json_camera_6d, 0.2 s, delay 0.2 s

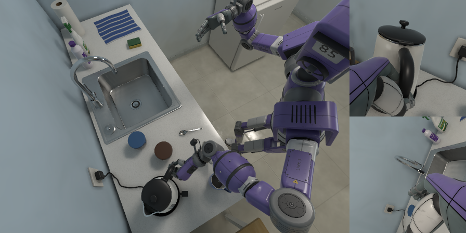R 156 -358 717, -27 90 -35, -89 -9 45, 96, tips 15 -12 123, 21 106 124, 4 106 125, -13 107 122. L -19 229 759, -63 6 77, 36 -86 36, 0, tips 17 -42 121, 18 -53 122, 6 -47 64, -10 -42 57. Camera 917, -4 -41 -91
{"right": {"position": [0.156, -0.358, 0.717], "rotation": [-0.372, -0.433, -0.821, -0.889, -0.087, 0.449], "gripper": 0.096, "thumb": [0.015, -0.012, 0.123], "index": [0.021, 0.106, 0.124], "middle": [0.004, 0.106, 0.125], "ring": [-0.013, 0.107, 0.122]}, "left": {"position": [-0.019, 0.229, 0.759], "rotation": [-0.686, -0.506, -0.524, 0.358, -0.861, 0.363], "gripper": 0.000, "thumb": [0.017, -0.042, 0.121], "index": [0.018, -0.053, 0.122], "middle": [0.006, -0.047, 0.064], "ring": [-0.010, -0.042, 0.057]}}

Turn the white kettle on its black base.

{"right": {"position": [0.156, -0.360, 0.717], "rotation": [-0.371, -0.434, -0.821, -0.889, -0.088, 0.448], "gripper": 0.096, "thumb": [0.015, -0.012, 0.123], "index": [0.021, 0.106, 0.124], "middle": [0.004, 0.106, 0.125], "ring": [-0.013, 0.107, 0.122]}, "left": {"position": [-0.004, 0.201, 0.771], "rotation": [-0.684, -0.525, -0.506, 0.386, -0.850, 0.359], "gripper": 0.000, "thumb": [0.020, -0.076, 0.101], "index": [0.023, -0.022, 0.102], "middle": [0.006, -0.046, 0.064], "ring": [-0.010, -0.043, 0.056]}}
